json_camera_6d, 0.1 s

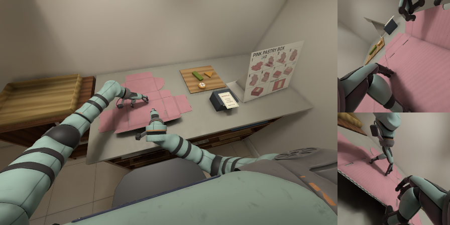R -76 42 608, -5 32 95, -10 -94 31, 26, tips 13 13 90, 13 68 91, 5 37 62. L -184 -52 722, 0 51 86, -90 37 -22, 81, tips 12 9 102, 18 -89 104, 2 -90 105. Base. Head -14 53. Camera 1398, 2 -54 -84
{"right": {"position": [-0.076, 0.042, 0.608], "rotation": [-0.993, 0.084, -0.078, -0.104, -0.944, 0.313], "gripper": 0.026, "thumb": [0.013, 0.013, 0.090], "index": [0.013, 0.068, 0.091], "middle": [0.005, 0.037, 0.062]}, "left": {"position": [-0.184, -0.052, 0.722], "rotation": [0.429, 0.778, -0.460, -0.903, 0.368, -0.220], "gripper": 0.081, "thumb": [0.012, 0.009, 0.102], "index": [0.018, -0.089, 0.104], "middle": [0.002, -0.090, 0.105]}, "base": [0.000, 0.000, 0.000], "head": [-0.250, 0.929]}

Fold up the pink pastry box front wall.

{"right": {"position": [-0.078, 0.038, 0.615], "rotation": [-0.994, 0.079, -0.074, -0.098, -0.946, 0.309], "gripper": 0.022, "thumb": [0.015, 0.016, 0.088], "index": [0.013, 0.068, 0.091], "middle": [0.005, 0.037, 0.062]}, "left": {"position": [-0.185, -0.041, 0.732], "rotation": [0.418, 0.774, -0.475, -0.908, 0.350, -0.229], "gripper": 0.071, "thumb": [0.014, 0.005, 0.103], "index": [0.018, -0.089, 0.104], "middle": [0.008, -0.082, 0.107]}, "base": [0.000, 0.000, 0.000], "head": [-0.249, 0.929]}
